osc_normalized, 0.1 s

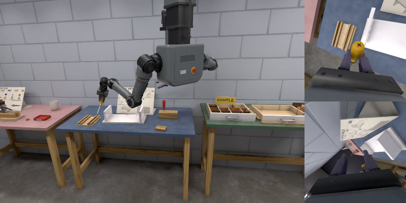R 484 -138 328, 70 54 -47, -61 10 -79, 50. L 583 426 252, 45 7 -89, -50 -80 -32, 26. Base. Camera -987 847 748, 81 -50 -32, -54 -84 -4

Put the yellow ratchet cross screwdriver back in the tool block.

[-0.004, -0.064, 0.060, 0.131, -0.070, -0.012, -0.06, 0.012, 0.086, 0.000, 0.105, 0.007, -0.109, 1.00, 0.000, 0.000, 0.000]
